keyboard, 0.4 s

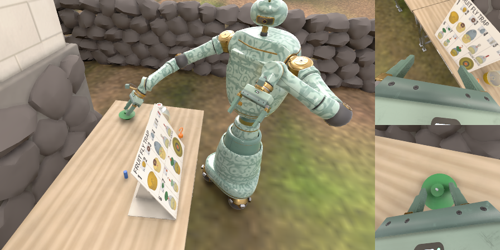R -331 777 1114, -59 76 -26, -39 1 92, 56. L 238 492 693, -52 74 -43, -64 -1 77, 110. Base. Camera 1631, 3 62 79, 100 -5 0

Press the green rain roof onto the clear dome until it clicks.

R> x30
